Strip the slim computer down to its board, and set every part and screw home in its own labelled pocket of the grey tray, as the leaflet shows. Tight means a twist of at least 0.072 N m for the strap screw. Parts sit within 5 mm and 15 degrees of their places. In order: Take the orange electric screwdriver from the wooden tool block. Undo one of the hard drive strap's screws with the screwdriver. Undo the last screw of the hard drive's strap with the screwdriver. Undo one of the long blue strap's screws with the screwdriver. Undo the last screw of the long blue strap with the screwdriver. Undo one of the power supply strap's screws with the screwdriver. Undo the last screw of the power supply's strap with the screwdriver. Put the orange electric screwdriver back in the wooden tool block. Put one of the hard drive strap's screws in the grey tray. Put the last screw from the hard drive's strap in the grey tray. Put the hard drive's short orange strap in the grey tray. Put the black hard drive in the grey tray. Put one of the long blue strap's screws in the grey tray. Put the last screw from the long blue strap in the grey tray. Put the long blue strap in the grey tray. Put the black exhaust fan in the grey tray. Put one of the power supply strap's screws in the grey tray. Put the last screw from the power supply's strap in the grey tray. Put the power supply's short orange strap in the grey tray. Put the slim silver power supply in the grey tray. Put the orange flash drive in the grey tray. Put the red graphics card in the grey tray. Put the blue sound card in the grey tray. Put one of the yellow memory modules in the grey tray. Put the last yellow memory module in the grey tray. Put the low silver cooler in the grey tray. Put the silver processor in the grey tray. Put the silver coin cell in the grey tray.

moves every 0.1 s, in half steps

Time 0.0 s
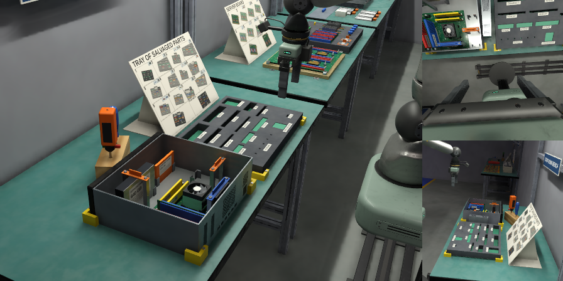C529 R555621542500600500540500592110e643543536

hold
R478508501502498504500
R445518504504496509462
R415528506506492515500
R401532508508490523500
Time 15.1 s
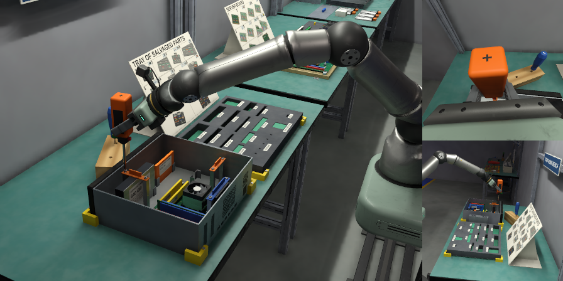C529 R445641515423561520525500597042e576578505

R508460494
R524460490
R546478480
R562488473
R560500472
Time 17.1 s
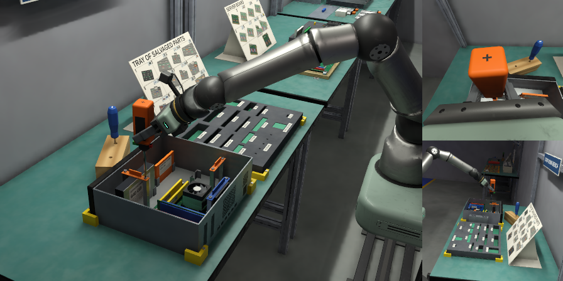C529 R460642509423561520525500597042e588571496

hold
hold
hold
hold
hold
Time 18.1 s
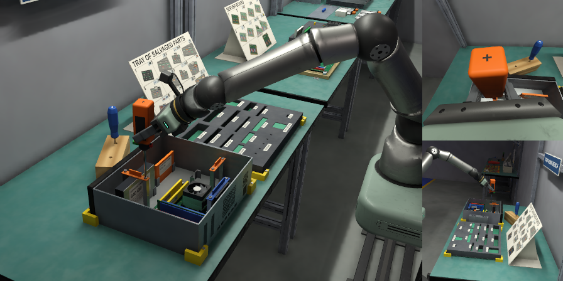C529 R460642509423561520525500597042e588571496

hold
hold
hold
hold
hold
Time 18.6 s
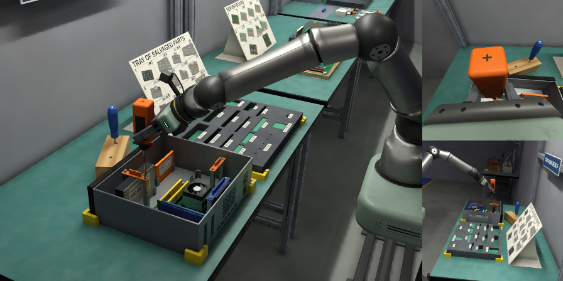C529 R460642509423561520525500597042e588571497

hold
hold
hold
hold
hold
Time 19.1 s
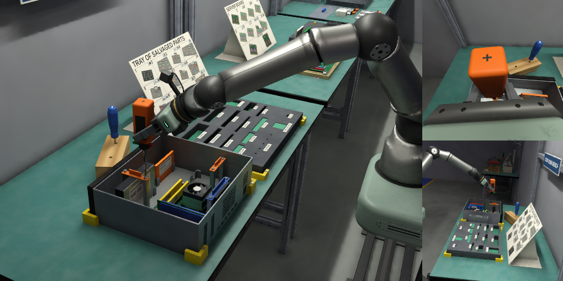C529 R460642509423561520525500597042e588571497

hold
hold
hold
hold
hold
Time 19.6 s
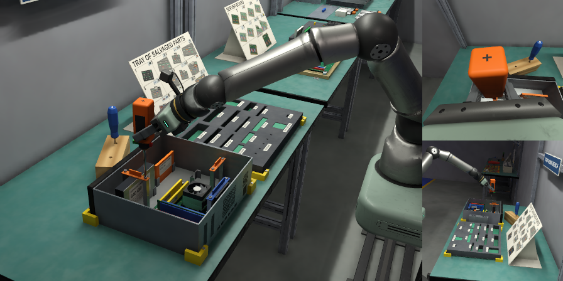C529 R460641509423561520525500597042e588571497

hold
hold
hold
R500496500
R502478499
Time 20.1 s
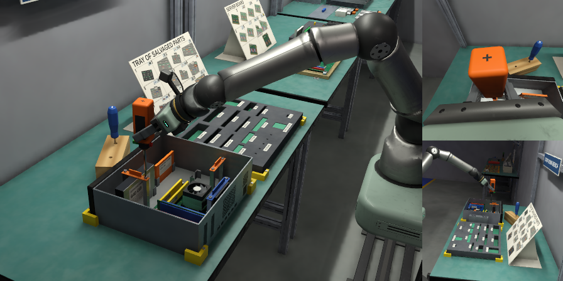C529 R460641508423561520525500597042e588571497

R513464494500498500500
R526466491500494500500
R547482484500482500500
R565490478500474500500
R576494474500470500500
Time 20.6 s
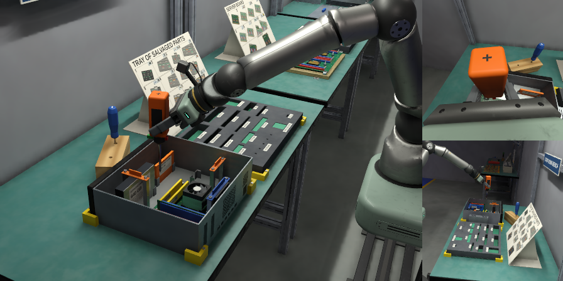C529 R470635505422561511514500599042e598561502

R579498470500466500500
R579502472500466500500
R582504473500466500500
R581508471499466498500
R579510472499468498500
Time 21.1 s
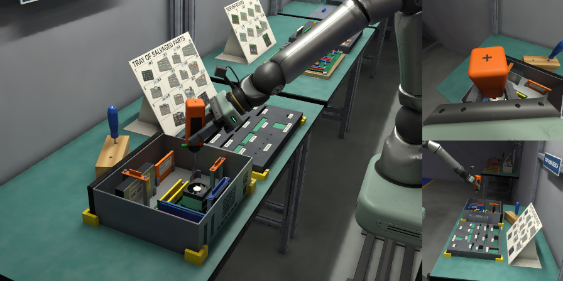C529 R494636497423561483479500598042e611550518

R570514476500476500500
R557522480500488500500
R534530487500496500500
R515532495500498500500
R504522500
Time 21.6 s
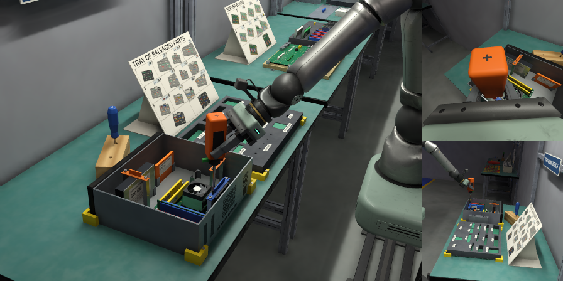C529 R504643493424561476470500595042e616548520

hold
hold
hold
R496504500
R491510500500502500500
R491514500
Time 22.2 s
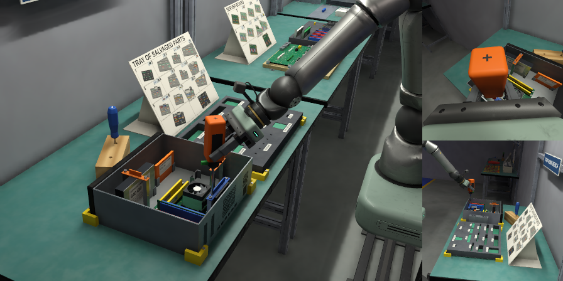C529 R503645493424561477471500596042e614549519

R497516499
R502512499
R502510499498500501500
hold
hold
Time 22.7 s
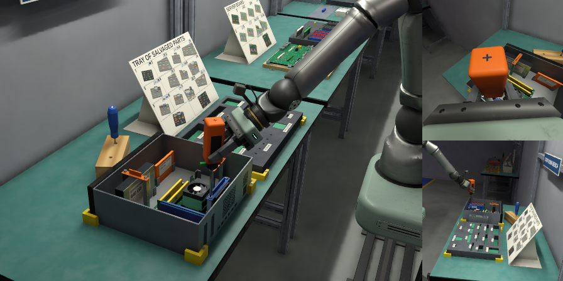C529 R503646493423560477471499596042e613549518

hold
hold
hold
hold
hold
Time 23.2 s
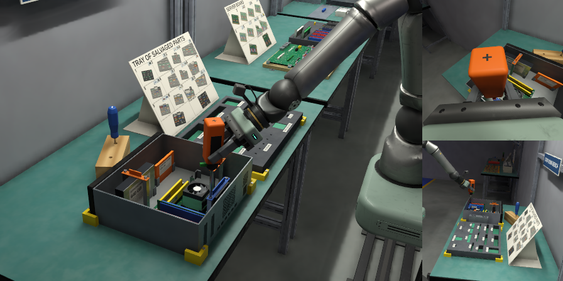C529 R503646493424560477471499596042e613549518

hold
hold
hold
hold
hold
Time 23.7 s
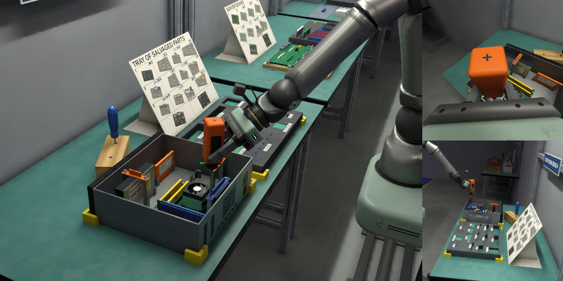C529 R503646493424560477471499596042e613549518

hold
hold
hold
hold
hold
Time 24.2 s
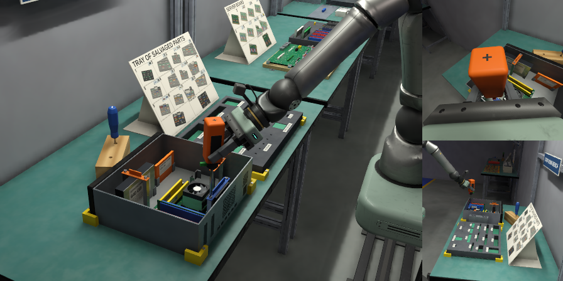C529 R503646493423560477471499596042e614549518

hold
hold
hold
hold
R499514498
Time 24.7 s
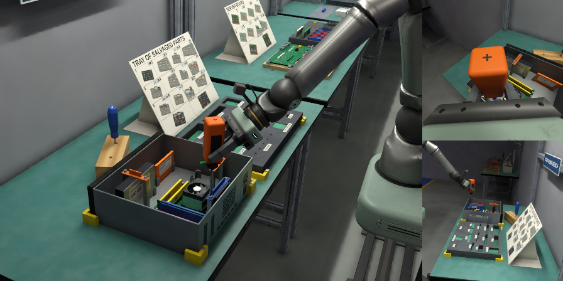C529 R503645493423560477471499596042e614549518

hold
hold
hold
hold
hold
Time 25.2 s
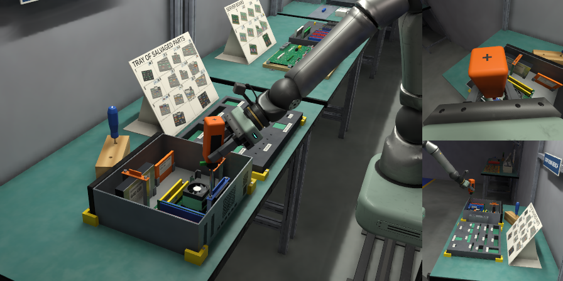C529 R503645493423560477471500596042e614549518

hold
hold
hold
R500492500
R501470502
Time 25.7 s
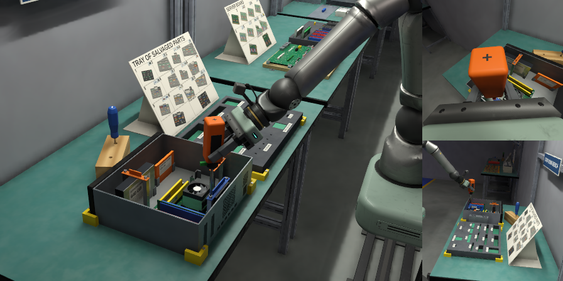C529 R503645493424561477471499596042e614549518

R509458516499502498500
R520466535500506500500
R533480562500512500500
R545490583500516500500
R543500584500516500500
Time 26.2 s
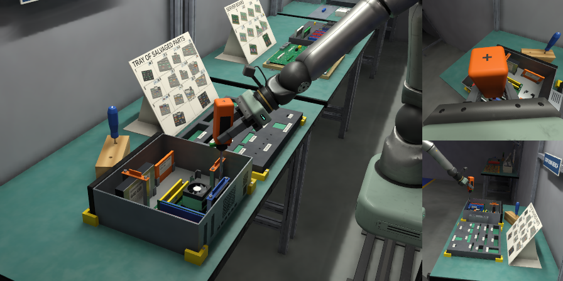C529 R510638506423561483479500598042e625545527

R535512570500512500500
R521524543500508500500
R511530519
R502522506e486504482
R501506502e495502489
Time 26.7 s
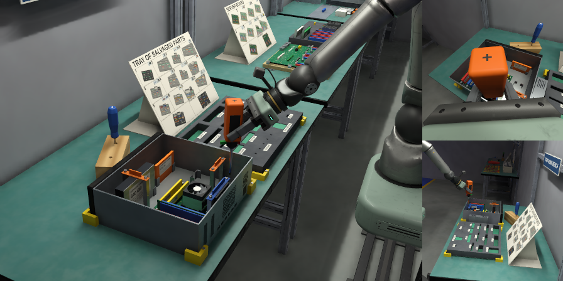C529 R515643517422561488485500599042e626545527

hold
hold
R496502500
R491506500501500502500
R489508500
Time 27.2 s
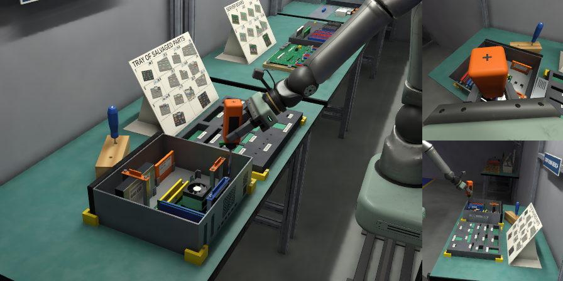C529 R514644516421561488485500599042e625545526

R492510501
R496512502
R499514498
hold
R500512500
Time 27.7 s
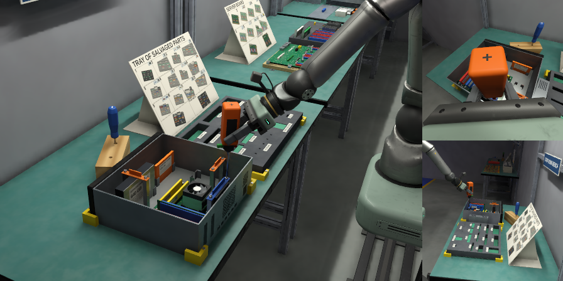C529 R513646517421560488485500599042e622546524

hold
hold
hold
hold
hold
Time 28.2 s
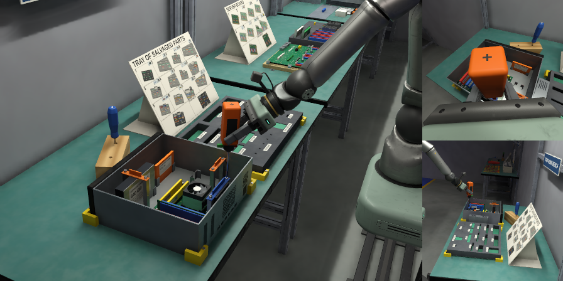C529 R513646517421560488485500599042e622546524

hold
hold
hold
hold
hold
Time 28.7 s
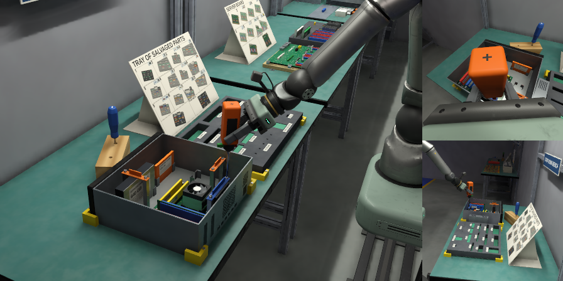C529 R513645517421560488485500599042e623546524

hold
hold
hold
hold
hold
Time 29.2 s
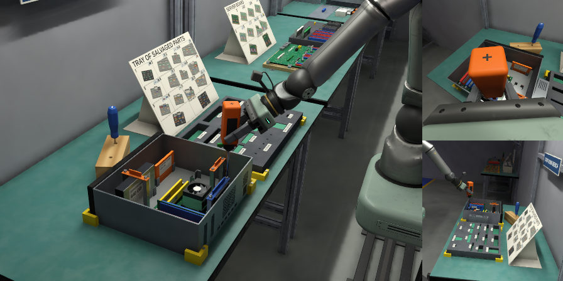C529 R513645517421560488485500599042e623546524

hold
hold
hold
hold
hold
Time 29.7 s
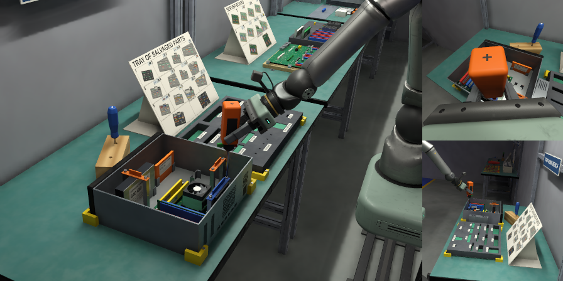C529 R513645517421560488485500599042e623546524

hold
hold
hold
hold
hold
